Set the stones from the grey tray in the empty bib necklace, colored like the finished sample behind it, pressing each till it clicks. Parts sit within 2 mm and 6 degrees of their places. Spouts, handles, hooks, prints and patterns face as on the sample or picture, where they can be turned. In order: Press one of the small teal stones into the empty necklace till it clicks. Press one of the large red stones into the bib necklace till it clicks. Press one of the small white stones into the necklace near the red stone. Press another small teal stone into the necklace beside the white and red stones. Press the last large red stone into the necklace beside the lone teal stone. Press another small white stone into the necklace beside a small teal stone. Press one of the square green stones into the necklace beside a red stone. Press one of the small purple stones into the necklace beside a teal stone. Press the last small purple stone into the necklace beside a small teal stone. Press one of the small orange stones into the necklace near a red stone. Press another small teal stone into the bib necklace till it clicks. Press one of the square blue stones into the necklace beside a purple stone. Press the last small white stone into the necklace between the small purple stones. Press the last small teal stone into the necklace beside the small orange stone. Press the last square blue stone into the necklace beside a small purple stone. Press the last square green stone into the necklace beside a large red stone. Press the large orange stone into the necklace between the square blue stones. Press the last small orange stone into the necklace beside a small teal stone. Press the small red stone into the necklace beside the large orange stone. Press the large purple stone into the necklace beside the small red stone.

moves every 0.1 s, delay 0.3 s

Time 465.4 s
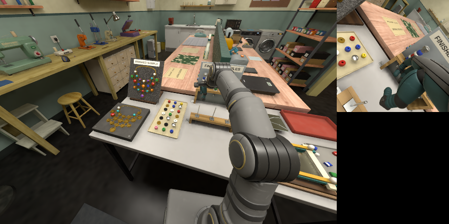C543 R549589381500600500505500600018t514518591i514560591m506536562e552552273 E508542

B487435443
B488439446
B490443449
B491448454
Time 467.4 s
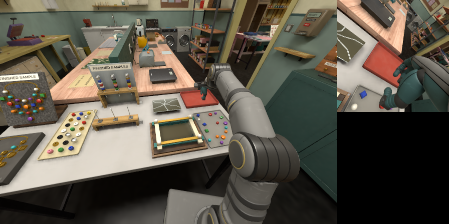C542 R551592382500600500511500599018t514518591i514560591m506536562e547552274 E508542

R535542504500519500500
R533543504501519500500
R529543503501518500500
R522538502500518499500
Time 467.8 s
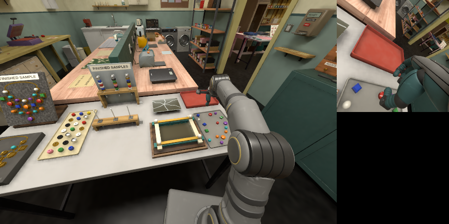C542 R563606384499600499533501594018t514518591i514560591m506536562e547553277 E508542

R515531501500518499500
R508522500500516499500
R504514499501512500500
R502507498501507500500
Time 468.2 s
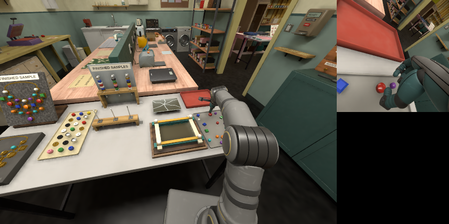C542 R572620386500600500554500584018t514518591i514560591m506536562e546556283 E508542

R501503498500503500500
hold
hold
hold
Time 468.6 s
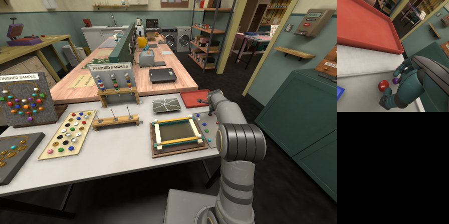C542 R573624386500600500564500577018t514518591i514560591m506536562e544558285 E508542

R499505497
R498510497
R499512497
R500510498t500503500i500497500
R500507498t500505500i500495500
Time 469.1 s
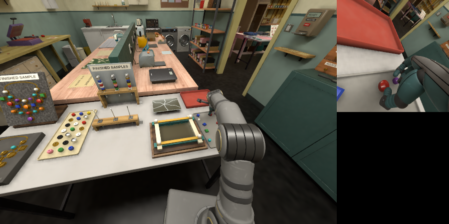C542 R573626386500600500564500577018t514518591i514560591m506536562e544558286 E508542

R500505498
Ri500495500
Rt500499500i501495500
Rt500497500i501495500
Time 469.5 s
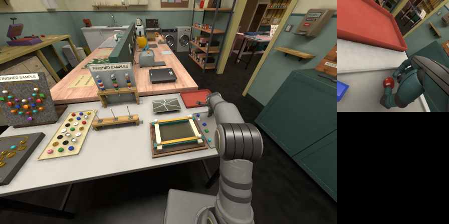C542 R572628385500600500564500577013t514521591i514557591m506536562e544558286 E508542

Rt500500499i500499499
Rt500504499i500498499m500500499
R500500498i500499499m500500498
R500497498t500505499i500497499m500500497
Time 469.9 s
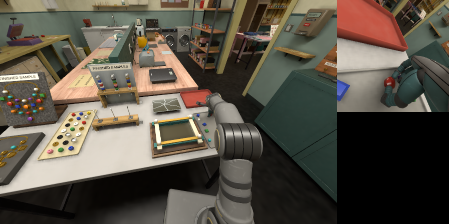C542 R573629385500600500564500577011t514521591i515552592m506536562e544558286 E508542

R500493498i501496499
R500484498i501495498m500500498
R499474497500501500500t501505499i501494498m500500498
R498463494t501505498i501493497
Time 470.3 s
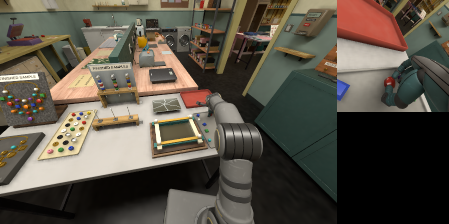C542 R572627385500600500564500577009t514523591i515554592m506536559e544558286 E508542

R497455492t501506497m500500498
R496451489
R496451486500501500500t500508496i501492496m500500498
R495452485
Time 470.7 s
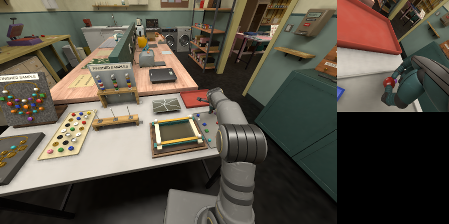C542 R572615384500600500564500577009t515523591i515553592m506536557e544556282 E508542

R495456485t500509496i502491496m500501498
R495463488
R496472491500501500500
R498484494m500501498
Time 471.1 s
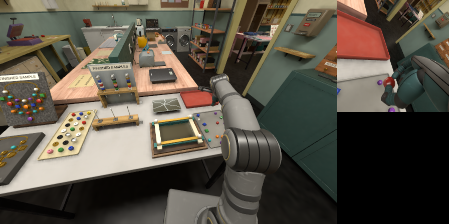C542 R570598380500600500565500576009t515523591i515553592m506536555e545553277 E508542

hold
hold
hold
hold
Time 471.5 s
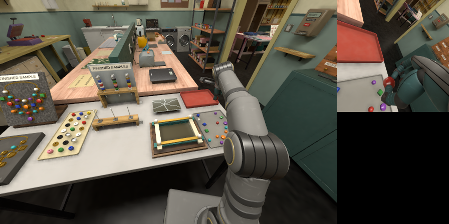C542 R569589378500600500566500576010t515523591i515553592m506538553e545553276 E508542

B500504503
B501511509
B502519516
B503526523
B504533529
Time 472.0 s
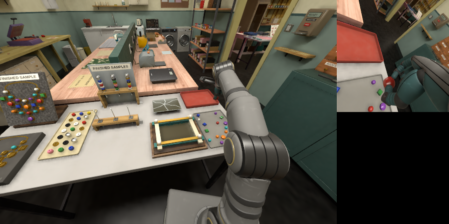C542 R569589378500600500566500576010t515523591i515553592m506538552e543553276 E508542

B504541535
B504547540
B504553545
B505557549
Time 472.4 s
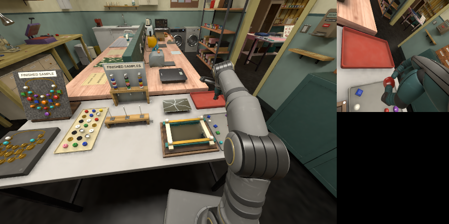C542 R569589378500600500566500576010t515523591i515553592m506538552e544553276 E508542

B505562553
B505566557
B505569559
B505570561
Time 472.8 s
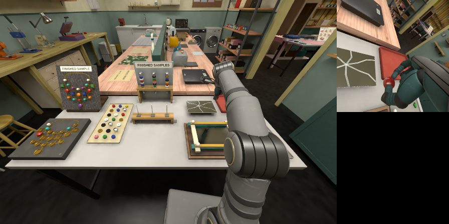C542 R569589378500600500566500576010t515523591i515553592m506538552e540553276 E508542

B505571562
B505572562
B505572561
B505570560
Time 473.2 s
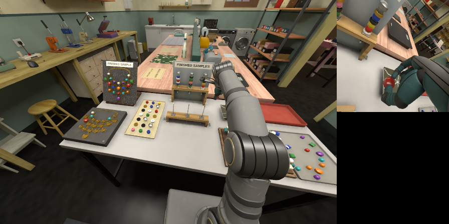C543 R569589378500600500566500576010t515523591i515553592m506538552e544553275 E508542

B505567558
B505564555
B504560552
B504556548
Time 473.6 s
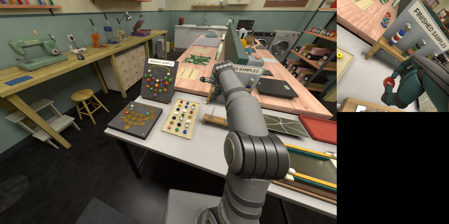C543 R569589378500600500566500576010t515523591i515553592m506538552e541552276 E508542

B504551544
B504544538
B504537533
B503531527
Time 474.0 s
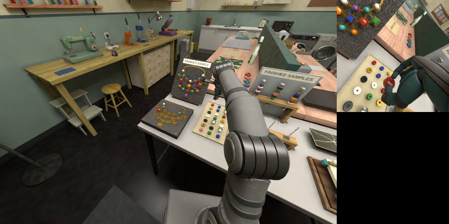C542 R569589378500600500566500575010t515523591i515553592m506538552e542552276 E508542

B503524520
B502516513
B501508507
hold
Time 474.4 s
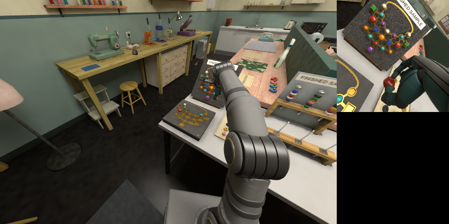C543 R569589378500600500566500575010t515523591i515553592m506538552e544552276 E508542

hold
hold
hold
R497510493
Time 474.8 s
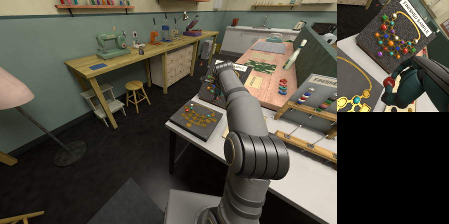C542 R569589378500600500566500575010t515523591i515553592m506538552e545553276 E508542

R495520488500501500500
R491530482
R488536478500501500500
R487541476500501500500
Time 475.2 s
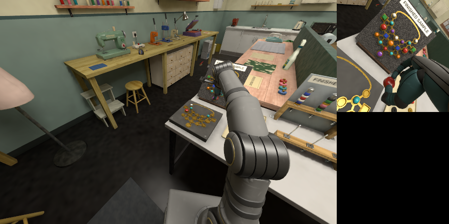C542 R568591377500600500566500575010t515523591i515553592m506538552e544552273 E508542

R487543477500502500500
R490539482t502509496i501490495
R493532487500501500500
R497522492500501500500
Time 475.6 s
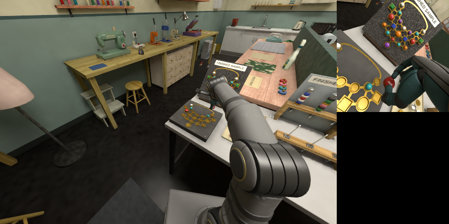C542 R564605369500600500567500574010t515523591i515553592m506538552e544549266 E508542

R498514495
R499507497500501500500
hold
hold
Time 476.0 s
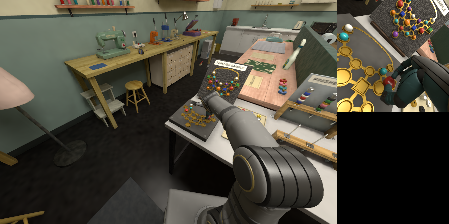C542 R562616366500600500568500573010t516523591i515553592m506538552e544549265 E508542

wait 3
R501500498
hold
hold
Rt499509496
hold
hold
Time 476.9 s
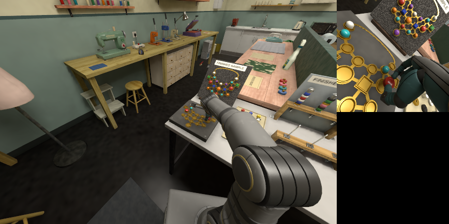C542 R562617365500600500568500573010t516523591i515553592m506538552e544549265 E508542

R500505498t501515493i503486492m500499501
R499510498t502522488i505480487
R499512498i504479486
R500510498t502523487
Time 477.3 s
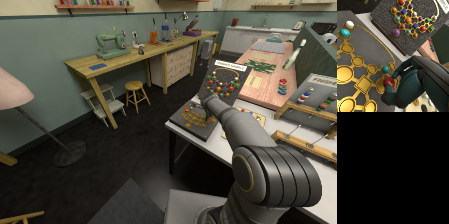C542 R562617365500600500568500573010t515523591i515553592m506538552e544549265 E508542

R501509498m500501499
R501509498t502523486
R500511498
R500515498
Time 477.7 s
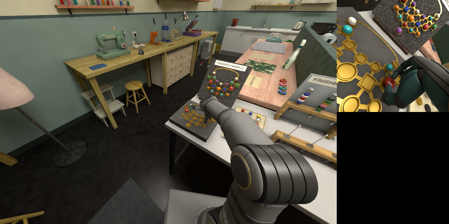C542 R561620365500600500568500573009t515523592i515553592m506537553e544549266 E508542

R500515498
hold
hold
R501508499t502517493i503482490
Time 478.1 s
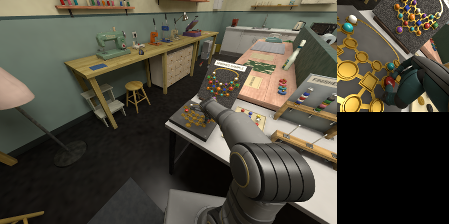C542 R561622366500600501568499573010t515524590i515554592m506538552e544550268 E508542

R501502499t501506498i501493498
R501500499t500499500i499500500
R501498499t500498500i500501500
R501495498t500498500i500503500
R501491496t500497500i500503500
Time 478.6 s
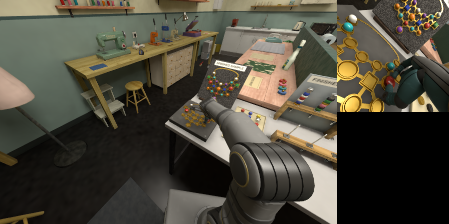C542 R561621366500600500568500573010t515524590i515554592m506538552e544550267 E508542

R504486492500501500500t499495500i499506500m500499502
R509482486500503500500t499500500i499502500m500499505
R516478478500504500500m500498506
R523477469500504500500t500502500m500499506
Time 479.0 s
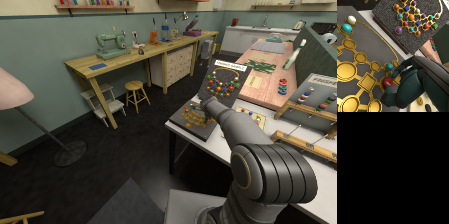C542 R562618364500600500569500573016t514520590i515558592m506538553e544549265 E508542

R527478464500504500500m500500505
R529480462500504500500
R527482463500503500500i500499499
R526484466500503500500
